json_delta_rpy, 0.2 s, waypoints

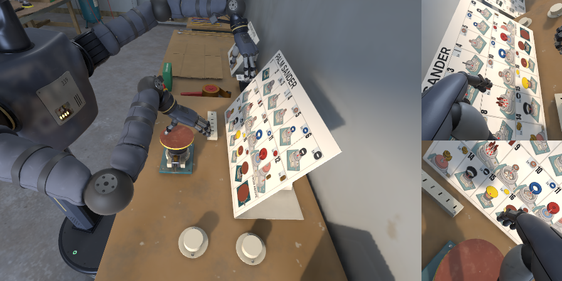R 455 118 126, 0 0 -100, 94 34 0, 96, tips 15 -28 114, 21 121 114, 4 122 115, -12 122 112, -28 116 93. L 601 361 274, 0 0 -100, -64 77 0, 96, tips 15 12 123, 24 -105 124, 7 -107 125, -10 -40 66, -21 -39 59. Base. Camera 624 -430 656, -10 70 -70, 98 20 6

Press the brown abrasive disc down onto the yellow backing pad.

{"right": {"position": {"x": 29.0, "y": 8.2, "z": -3.2}, "rotation": {"roll": 0.2, "pitch": -0.2, "yaw": 0.0}, "thumb": {"thumb_x": 0.1, "thumb_y": -0.1, "thumb_z": 0.0}, "index": {"index_x": -0.1, "index_y": -0.1, "index_z": -0.6}, "middle": {"middle_x": 0.1, "middle_y": -0.4, "middle_z": -0.4}, "ring": {"ring_x": 0.1, "ring_y": 0.0, "ring_z": -0.1}, "little": {"little_x": 0.0, "little_y": 2.2, "little_z": -2.5}}, "left": {"position": {"x": 0.2, "y": 0.1, "z": -0.2}, "thumb": {"thumb_x": -0.1, "thumb_y": 0.1, "thumb_z": 0.0}, "index": {"index_x": 0.1, "index_y": 0.0, "index_z": 0.0}, "middle": {"middle_x": -0.1, "middle_y": 0.0, "middle_z": -0.2}, "ring": {"ring_x": 0.0, "ring_y": 0.0, "ring_z": 0.1}, "little": {"little_x": 0.1, "little_y": -0.2, "little_z": -0.8}}, "base": {"forward": 0.1, "left": 0.0, "turn_left": 0.0}}
